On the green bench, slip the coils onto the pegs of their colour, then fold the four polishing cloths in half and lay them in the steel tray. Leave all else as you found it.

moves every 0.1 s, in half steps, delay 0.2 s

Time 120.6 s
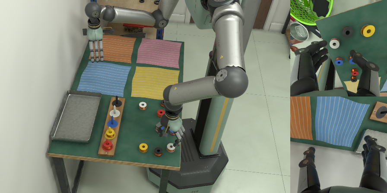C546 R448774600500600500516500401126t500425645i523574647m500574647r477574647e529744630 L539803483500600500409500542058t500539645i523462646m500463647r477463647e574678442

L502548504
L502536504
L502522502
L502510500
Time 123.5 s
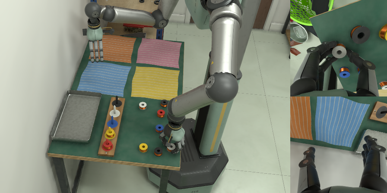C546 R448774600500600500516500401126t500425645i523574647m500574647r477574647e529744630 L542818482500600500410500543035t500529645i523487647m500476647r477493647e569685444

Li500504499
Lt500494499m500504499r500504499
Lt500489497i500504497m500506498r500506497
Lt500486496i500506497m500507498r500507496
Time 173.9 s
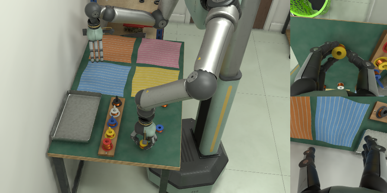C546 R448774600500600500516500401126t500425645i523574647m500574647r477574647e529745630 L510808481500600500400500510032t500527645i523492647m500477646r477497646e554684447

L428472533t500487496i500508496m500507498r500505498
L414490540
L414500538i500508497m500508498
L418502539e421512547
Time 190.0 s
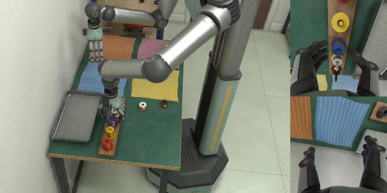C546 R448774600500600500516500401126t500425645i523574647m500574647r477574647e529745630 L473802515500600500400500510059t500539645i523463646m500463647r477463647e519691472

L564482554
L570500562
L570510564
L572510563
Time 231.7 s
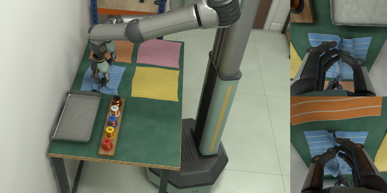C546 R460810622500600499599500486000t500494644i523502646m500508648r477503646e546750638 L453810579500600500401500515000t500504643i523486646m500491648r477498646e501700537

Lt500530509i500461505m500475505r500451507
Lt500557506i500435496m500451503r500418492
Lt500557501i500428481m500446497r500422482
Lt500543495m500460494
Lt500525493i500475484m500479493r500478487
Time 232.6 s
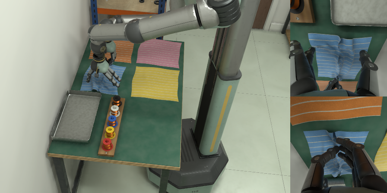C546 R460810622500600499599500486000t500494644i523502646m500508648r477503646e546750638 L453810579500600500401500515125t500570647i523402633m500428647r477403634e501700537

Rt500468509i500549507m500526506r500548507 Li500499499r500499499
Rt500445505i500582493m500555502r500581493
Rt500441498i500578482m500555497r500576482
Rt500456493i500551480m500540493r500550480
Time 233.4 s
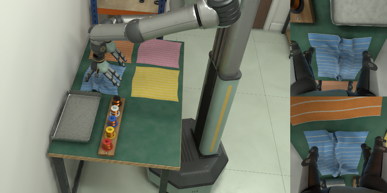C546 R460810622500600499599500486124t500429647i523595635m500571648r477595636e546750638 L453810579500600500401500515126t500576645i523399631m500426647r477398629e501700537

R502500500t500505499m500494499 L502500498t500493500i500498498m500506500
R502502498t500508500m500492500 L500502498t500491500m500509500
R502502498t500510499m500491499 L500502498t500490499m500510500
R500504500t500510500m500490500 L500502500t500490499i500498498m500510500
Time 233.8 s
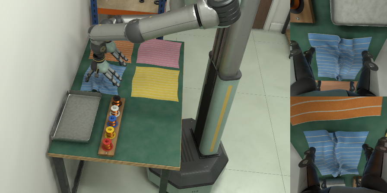C546 R460811622500600499599500486126t500427646i523600632m500571647r477601631e546750638 L453810579500600500401500515126t500573646i523399631m500429647r477398629e501700537

R500504500t500508500m500489500 L498504500t500492500m500510500
R502504498t500507500m500489500 L498506498t500493500m500511500
R502506498t500506499m500495500 L498504498t500494500m500504500
R502506500t500506499m500495500 L500504498t500494500m500504500
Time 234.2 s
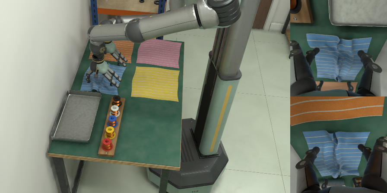C546 R460812622500600499599500486099t500439646i523598633m500557647r477601631e546750639 L452811579500600500401500515099t500561645i523400631m500443647r477398629e502701540

R500504500t500507499m500496500 L500504498t500493500m500504500
R500504498t500500501i500504496m500492500r500501499 L500506498t500500501i500498498m500508500r500501501
R502504498t500497500m500499500 L500506498t500503500m500500499r500499500
R502504498t500499500m500501500 L500504498t500500499m500500499
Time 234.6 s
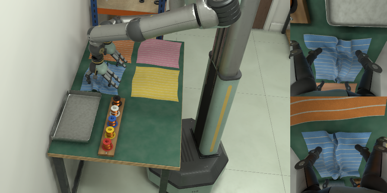C546 R460813622500600499599500486086t500446645i523598633m500550647r477601631e545750640 L451813579500600500401500515087t500554646i523400631m500450647r477398629e503702543

R502504500t500505499m500502500r500502498 L500502498500498500500t500496499i500497497m500499500
R502504500502500502500t500510500i500503497m500486499r500501499 L500502498i500497497m500505501
Rt500501500i500504496m500500499 L500502498t500487500i500499499m500520499r500502502
R502500498t500501500i500504496m500503500r500503497 Lt500498500i500496496m500499500r500498498
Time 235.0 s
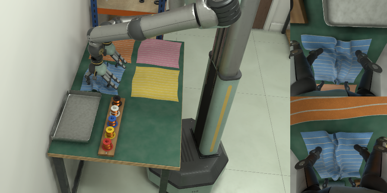C546 R459815622500600499599500486086t500445645i523598633m500549647r477601631e545750641 L450814579500600500401500514086t500555645i523401632m500451646r477398630e504703546

Ri500504497 Li500496496r500498498
R502498498 Li500496496r500498498
Rm500501500 Lr500498498
Ri500504496 L504498498
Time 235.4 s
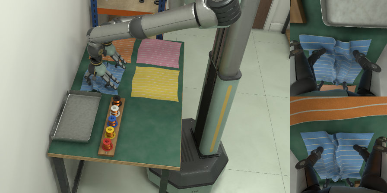C546 R459815622500600500599500486082t500449645i523598633m500548647r477600631e545750642 L450815579500600500401500514078t500550645i523401633m500454647r477399631e505703549

hold
Ri500504497
Ri500503498 Li500496496
Ri500503497
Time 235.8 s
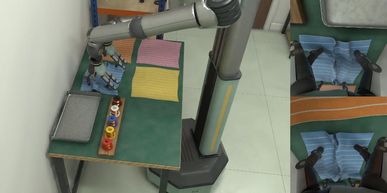C546 R459815622500600500599500486082t500450645i523599632m500549647r477600631e545750642 L449815579500600500401500514082t500551645i523402633m500451646r477399631e505704549

L506496498
Ri500502498
L506496496i500496496
hold
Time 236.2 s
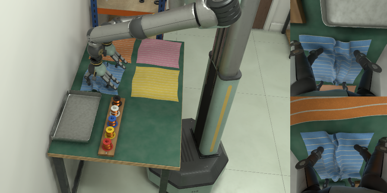C546 R459815622500600500599500486082t500450645i523600632m500549647r477600631e545750642 L450815579500600500401500514082t500551645i523402633m500451646r477399631e505703548

hold
hold
Li500496496
L502496498e509508511
Le511512513
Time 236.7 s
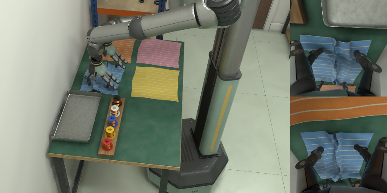C546 R459815622500600500599500486082t500450645i523601631m500549647r477600631e545750642 L450815579500600500401500514082t500551645i523402633m500451646r477399631e504703548

hold
Li500496496e506508502
hold
Le506510494
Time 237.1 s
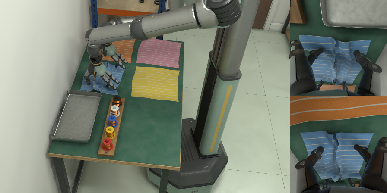C546 R459815622500600500599500486082t500450645i523601631m500549647r477600631e545750642 L449815579500600500401500514082t500551645i523403634m500451646r477399631e506706549

L504496500
Li500496497e505514486
Le507520478
L504496496e509520479
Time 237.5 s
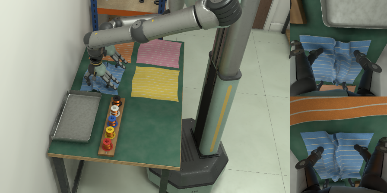C546 R459815621500600500599500486082t500450645i523601631m500549647r477600631e545750642 L450815579500600500401500514082t500551645i523403634m500451646r477399631e507708546

Li500496496e509518485
Le511520485
L502498498i500496497e513522485
Li500498498e515524489
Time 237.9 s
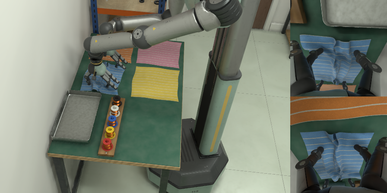C546 R459815621500600500599500486082t500450645i523601631m500549647r477600631e545750642 L450815579500600500401501514082t500551645i523400632m500451646r477399631e509713542

Li500496497e519526491
L502498498500500502500i500498498e521528491
R502500500 Li500499499e522526495
R502504500 L502502498
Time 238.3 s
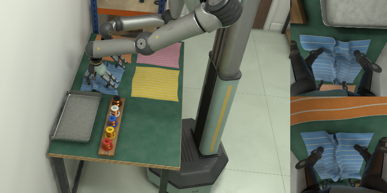C546 R459815621500600500599500486082t500450645i523601631m500549647r477600631e545750642 L450815579501600500401501514082t500551645i523397629m500451646r477399631e513720539

R502508500 L502508500i500498498
R500512500 L502512500
R500512500 L502512500
R502512500500500498500 L502512500
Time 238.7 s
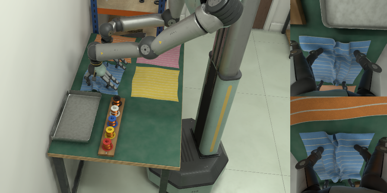C546 R459816621500600500599500486082t500450645i523601631m500549647r477600631e544750643 L450816579500600500401500514082t500551645i523399631m500451646r477399631e515721539

R502510500 L504510498
R502506498 L504506498
R504504498
hold
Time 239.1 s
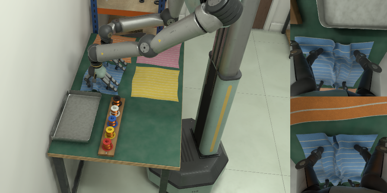C546 R459819622500600500599500486082t500450645i523601631m500549646r477600631e543750644 L450819579500600500401500514082t500551645i523399631m500451646r477399631e514720541

hold
Rt500496500m500503501 Lt500503500m500497501
Rt500491500m500507501 Lt500506500m500492501
Rt500486499m500512500 Lt500510500m500487500
Rt500482499m500518500 Lt500512500m500482499
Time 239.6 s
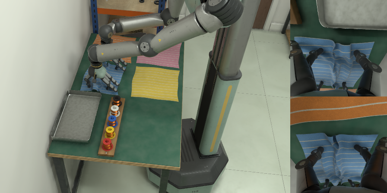C546 R459819622500600500599500486082t500449645i523601631m500549647r477600631e543750644 L450819579500600500401500514083t500552645i523399631m500451647r477399631e514720541

Rt500480497m500523498 Lt500513500m500477498
Rt500480496m500527496 Lt500513499m500475496
Rt500493500m500528493 Lt500513499m500478495
Rt500494500m500519494 Lt500512499m500494499
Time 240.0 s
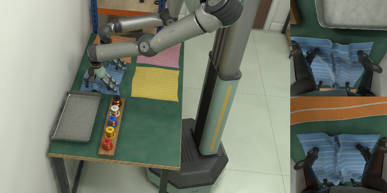C546 R458819622501600500599499486108t500433644i523601631m500559648r477600631e542750643 L449819579500600500401500514108t500562645i523399631m500436647r477399631e514720541

Rm500499501 Lt500509498m500505502
Rt500500501m500489505 Lt500504499m500509504
Rt500501501m500488505 Lt500501499m500506502
Rt500503501
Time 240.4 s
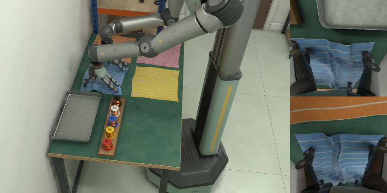C546 R459820621500600500599500486126t500424644i523601630m500582643r477600631e543750644 L450820579500600500401500514126t500576644i523399631m500423645r477399631e515721541

Rt500503501m500496501 Lt500499501m500503501
Rt500503502 Lm500503501
Rt500503502m500496501 Lt500498501
hold
Rt500503501m500497501
Rt500503501 Lt500499500m500502500
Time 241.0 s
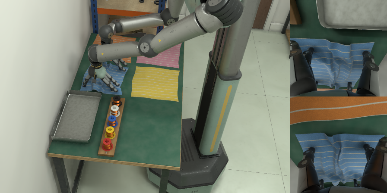C546 R459819622500600500599500486126t500426645i523601630m500573646r477600631e543750644 L450819579500600500401500514126t500575645i523399631m500427647r477399631e514720541

hold
R504502500 Lt500498501
Rm500498501
Lm500501501
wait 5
Rm500498501 Lm500499500
hold
hold
hold
R504500500 L504500500500500498500
R504500500500500496500
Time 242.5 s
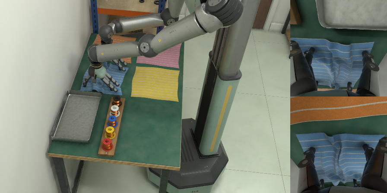C546 R459819622500600500599500486126t500426645i523601630m500573647r477600631e543750644 L450819579500600500401500514126t500575645i523399631m500428647r477399631e514720541

R504500500t500502501 L504500500500500498500m500499499
R504498500500500496500m500499500
R502498500m500501500 L504500500500500496500
Rm500502499 L502500500
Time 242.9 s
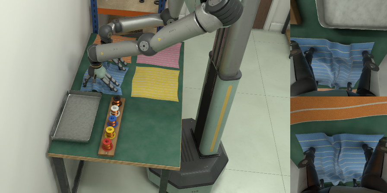C546 R459819622501600500599499486126t500425645i523601630m500571647r477600631e543750643 L450819579501600500401501514126t500575645i523399631m500427647r477399631e514719542

R498500500500502498500 L500500498t500499500
R496500500 L500500498
R494500500500500498500 L498500498e495490512
R494500500t500501500 L498500500e497492512
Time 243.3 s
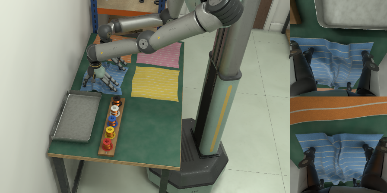C546 R459819622502600500599498485126t500427646i523602630m500573647r477600631e542750642 L449819579502600500401502514126t500573645i523399630m500427646r477399631e513717544

R494502500 L498500500t500502499e495492512
R494502500t500498499 L496500500t500504499e495490510
R494502500 L496502498e497490510
R492502501t500497499 L498502498t500506498e497490510
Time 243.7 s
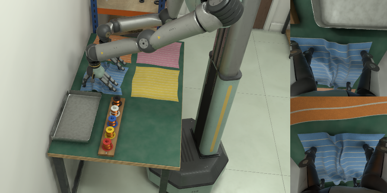C546 R458819622502600500599498486126t500429646i523602630m500573646r477600631e541749642 L448819579502600500401502514126t500570646i523399630m500427646r477399631e513717544

R492502501t500497499 L498502498t500507498e497492510
R492502501 L496502498t500508497e497490510
R494502500t500496499 L496502498t500508497e497490510
Lt500507497e497490508
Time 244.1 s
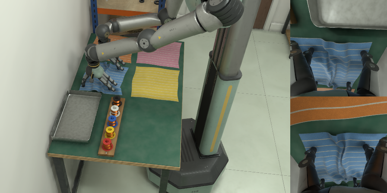C546 R456819622502600500599498486126t500429646i523602630m500573646r477600631e539749643 L446819579501600500401501515126t500572646i523399630m500427646r477399630e513717546

L504500498t500507497
Rt500497498
Rt500497498
Rt500496498
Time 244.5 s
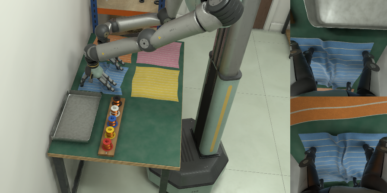C546 R456819622502600500599498486126t500428646i523602630m500573646r477600631e539749643 L446819580502600500401502515126t500576644i523399630m500427646r477399630e513717546

R500500500 Lt500503499
Rt500497499r500503497 Lt500502499
R500496500t500503500i500501499m500496500r500502498 L504494498t500495501i500499499m500504500r500499499
R500488500t500508500m500493500 L506484498t500490501m500508500
R502480500t500511500m500490500 L508476497t500487501m500510500
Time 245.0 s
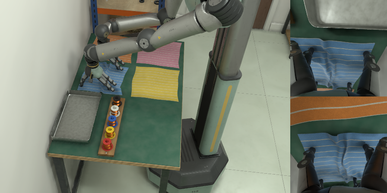C546 R455819622502600500599498486126t500426645i523602630m500573646r477601631e538749643 L446820579502600500401502515126t500578644i523399630m500427646r477399630e513717546

R508474497t500511500m500490500 L512472497t500487500m500510500r500498498
R514480497t500509500m500490500 L518474497t500490500m500510500
R518488497t500507500m500489500 L522484497t500492500m500511500
R516494499t500506500m500489500 L520494495t500494500m500511500
